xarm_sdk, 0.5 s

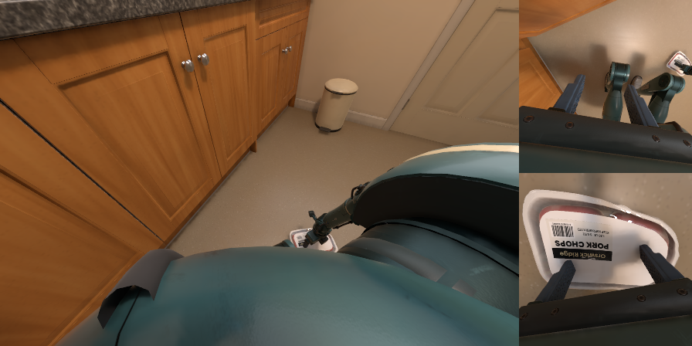R 245 -425 60, 0 -1 -100, 1 -100 1, 96. L 298 258 807, 1 0 -100, 0 -100 0, 59. Base. Head -29 49. Camera 98 -37 933, 58 -32 -75, -48 -88 0
right.set_servo_cartesian([244.5, -424.7, 60.0, 179.5, -0.1, 0.6])
right.set_gripper_position(745)
left.set_servo_cartesian([297.8, 258.4, 806.9, 179.7, -0.5, -0.2])
left.set_gripper_position(459)
base.move(0.0, 0.0, 0.0)
head.move(-28.6, 48.8)

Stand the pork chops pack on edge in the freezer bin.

right.set_servo_cartesian([241.8, -425.2, 44.0, 179.4, -0.2, 0.8])
left.set_servo_cartesian([297.9, 258.4, 806.8, 179.7, -0.5, -0.2])
